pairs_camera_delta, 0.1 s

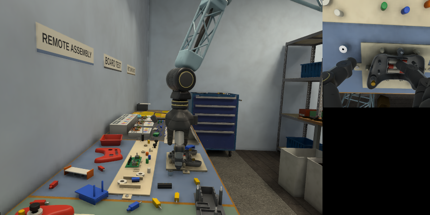R 61 177 771, -2 99 13, 5 -13 99, 87, tips 0 -56 176, 30 125 157, 0 54 176, -30 122 159. Camera 1103, 3 -99 -11

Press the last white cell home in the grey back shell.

position x=-1 y=+14 z=+0 rotation rx=-0.9 ry=-0.3 rz=+0.0 grip=-1 thumb thumb_x=+0 thumb_y=+0 thumb_z=+0 middle middle_x=+0 middle_y=+0 middle_z=+2 ring ring_x=+0 ring_y=+3 ring_z=-3
